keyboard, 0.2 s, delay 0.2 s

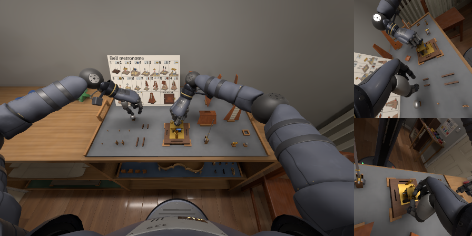R 22 509 396, 0 100 -1, -62 0 -79, 3, tips 17 33 106, 18 60 106, 6 43 71, -10 40 63, -21 39 57. L -202 444 406, 0 100 0, -97 0 -26, 7, tips 15 -31 124, 15 -63 125, 6 -44 74, -10 -40 66, -21 -39 60. Base. Head 0 50. Camera 1410, 0 77 64, 100 0 0

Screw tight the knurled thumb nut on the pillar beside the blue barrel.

R> d1 w1 e21 x3 middle 0 0 -3 ring 0 0 -2 little 0 0 -2 L> x1
